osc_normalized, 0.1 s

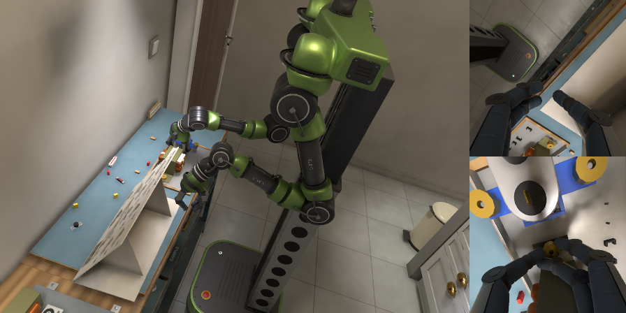R 463 -77 51, 0 0 -100, -98 21 0, 0, tips 0 -12 141, 12 18 146, -12 -9 137. L 291 263 140, 0 -1 -100, 82 57 0, 14, tips 0 16 145, 12 -15 146, -12 -15 147. Base. Camera 132 1035 1021, 6 -78 -62, -95 -24 21

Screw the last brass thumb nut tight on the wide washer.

[0.002, 0.001, 0.000, 0.000, 0.000, 0.000, 1.00, 0.000, -0.072, 0.035, 0.000, 0.088, 0.038, 0.000, 0.017, 0.010, -0.002, 0.001, 0.000, 0.000, 0.000, 0.000, 0.77, 0.000, 0.000, 0.000, 0.000, 0.000, 0.000, 0.000, 0.000, 0.000, 0.000, 0.000, 0.000]
